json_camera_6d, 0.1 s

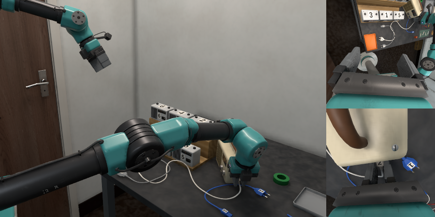R 274 259 1034, -3 77 64, 100 0 4, 18. L -251 -176 1181, 50 84 22, 47 -4 -88, 94. Camera 653, 2 -93 -36
{"right": {"position": [0.274, 0.259, 1.034], "rotation": [-0.033, -0.639, 0.768, 0.999, 0.002, 0.045], "gripper": 0.018}, "left": {"position": [-0.251, -0.176, 1.181], "rotation": [0.731, -0.542, 0.415, 0.469, -0.043, -0.882], "gripper": 0.094}}

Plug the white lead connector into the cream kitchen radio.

{"right": {"position": [0.273, 0.256, 1.036], "rotation": [-0.033, -0.647, 0.762, 0.999, -0.001, 0.043], "gripper": 0.014}, "left": {"position": [-0.251, -0.176, 1.181], "rotation": [0.731, -0.542, 0.415, 0.469, -0.043, -0.882], "gripper": 0.094}}
